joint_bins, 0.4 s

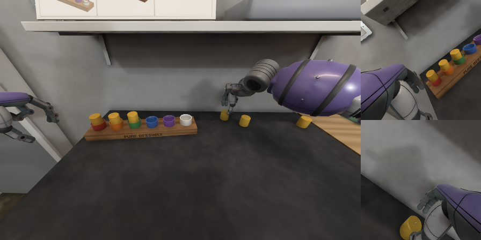R joints 133 45 -92 86 -119 59 -131, 711 -214 62, 15 0 -99, 99 0 15, 49, tips 15 15 124, 24 79 125, 6 79 125, -10 40 66. L joints 145 98 -85 125 82 -64 24, 476 374 132, 20 -2 -98, -97 9 -20, 52, tips 15 -13 124, 24 -80 125, 6 -80 126, -10 -40 66. Torso joints 236. Base. Head 0 35. Camera 224 0 334, 82 0 -57, 0 -100 0

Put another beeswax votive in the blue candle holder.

120 128 126 129 120 122 134 130 128 128 128 128 128 128 128 128 128 128 128 128 128 128 128 128 128 128 128 137 128 128 128 128 128 128 128 128 128 128 128 128 128 128 128 128 128 128
